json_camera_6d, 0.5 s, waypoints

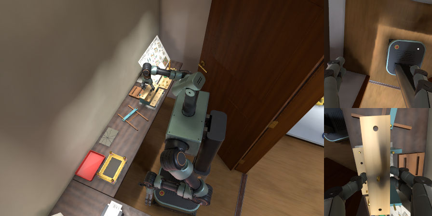R -118 -154 1755, -2 59 81, -89 -37 26, 40, tips 0 -28 145, 12 29 146, -12 29 146. L -76 580 1438, -3 66 75, 23 -73 65, 126, tips 0 75 145, 12 -74 147, -12 -74 147. Base. Camera 1513, 1 -59 -81
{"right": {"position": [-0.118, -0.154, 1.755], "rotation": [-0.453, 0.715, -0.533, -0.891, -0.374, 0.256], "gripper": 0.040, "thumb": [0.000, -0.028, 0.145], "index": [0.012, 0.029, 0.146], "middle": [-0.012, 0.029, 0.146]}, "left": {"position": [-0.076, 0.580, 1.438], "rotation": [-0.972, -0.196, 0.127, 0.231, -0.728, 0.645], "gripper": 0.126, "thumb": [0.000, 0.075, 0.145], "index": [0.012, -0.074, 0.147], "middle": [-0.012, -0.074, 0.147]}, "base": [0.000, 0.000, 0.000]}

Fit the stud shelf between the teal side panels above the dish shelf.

{"right": {"position": [-0.134, -0.203, 1.785], "rotation": [-0.409, 0.737, -0.538, -0.912, -0.339, 0.230], "gripper": 0.025, "thumb": [0.000, -0.007, 0.138], "index": [0.012, 0.011, 0.142], "middle": [-0.012, 0.011, 0.141]}, "left": {"position": [-0.076, 0.580, 1.438], "rotation": [-0.972, -0.195, 0.128, 0.231, -0.729, 0.644], "gripper": 0.126, "thumb": [0.000, 0.075, 0.145], "index": [0.012, -0.074, 0.147], "middle": [-0.012, -0.074, 0.147]}, "base": [0.000, 0.000, 0.000]}
